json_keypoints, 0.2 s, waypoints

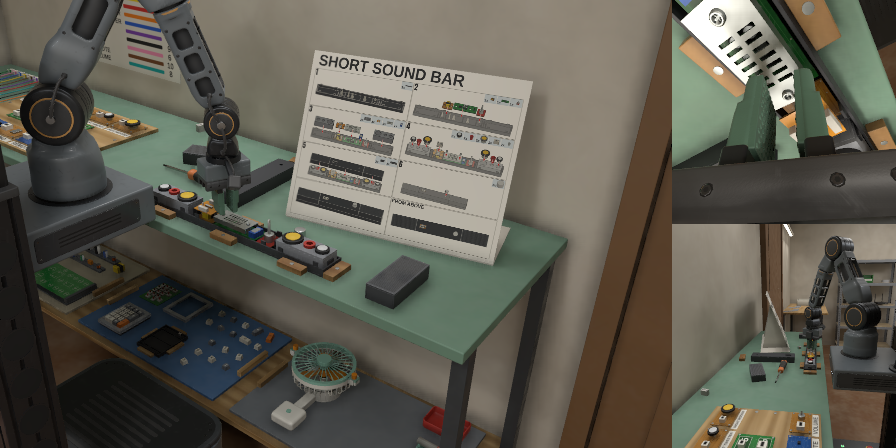R 270 -216 58, 0 0 -100, -92 39 0, 17. Base. Camera -635 -1152 695, 72 52 -46, 60 -80 4
{"arm": {"points": [270.2, -215.5, 178.3, 287.1, -222.8, 58.3, 253.2, -208.4, 58.3]}, "base": [0.0, 0.0, 0.000]}

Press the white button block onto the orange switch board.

{"arm": {"points": [270.2, -215.7, 184.9, 289.7, -224.0, 64.8, 250.6, -207.4, 64.9]}, "base": [0.1, 0.0, 0.000]}
